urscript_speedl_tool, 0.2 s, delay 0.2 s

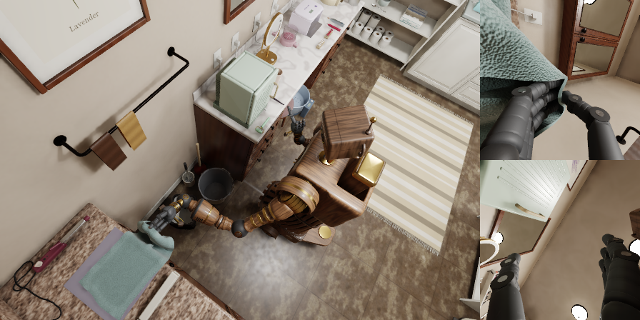R 451 1173 863, -41 -90 17, 29 -31 -91, 126, tips 0 -75 145, 23 74 147, 0 74 147, -23 74 147. L -296 1187 190, -52 -50 -70, 30 -87 40, 3, tips 0 10 145, 23 -8 147, 0 -11 147, -23 -8 147. Camera 2105, 9 90 42, 99 -10 0

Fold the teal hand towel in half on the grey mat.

speedl(in_tool([0.000, 0.000, 0.000, 0.00, 0.00, 0.00]), a=5) # right
rq_move(0) # right
set_thumb([0.000, 0.000, 0.000]) # right
set_index([0.000, 0.000, 0.000]) # right
set_middle([0.000, 0.000, 0.000]) # right
set_ring([0.000, 0.000, 0.000]) # right
speedl(in_tool([0.001, -0.145, -0.098, 0.00, 0.00, 0.00]), a=5) # left
rq_move(255) # left
set_thumb([0.000, 0.000, 0.000]) # left
set_index([0.000, 0.000, 0.000]) # left
set_middle([0.000, 0.000, 0.000]) # left
set_ring([0.000, 0.000, 0.000]) # left
